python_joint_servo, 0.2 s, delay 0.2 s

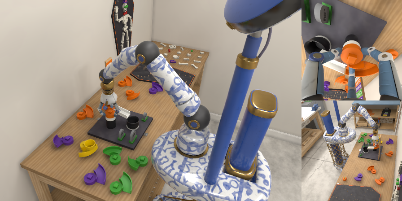R joints -1 39 -13 98 5 42 -2, 547 -101 119, 2 -9 -100, 98 -20 4, 53, tips 0 -35 146, 30 18 146, -30 18 146. Torso joints 576. Base. Camera -30 819 999, 28 -75 -59, -93 -38 5
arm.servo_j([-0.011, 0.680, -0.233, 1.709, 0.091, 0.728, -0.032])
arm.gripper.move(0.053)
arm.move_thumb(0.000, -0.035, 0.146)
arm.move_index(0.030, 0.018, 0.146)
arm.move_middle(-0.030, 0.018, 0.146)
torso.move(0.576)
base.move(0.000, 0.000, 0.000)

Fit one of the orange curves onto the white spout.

arm.servo_j([-0.009, 0.680, -0.232, 1.709, 0.092, 0.729, -0.033])
arm.gripper.move(0.064)
arm.move_thumb(0.000, -0.042, 0.146)
arm.move_index(0.036, 0.021, 0.146)
arm.move_middle(-0.037, 0.021, 0.146)
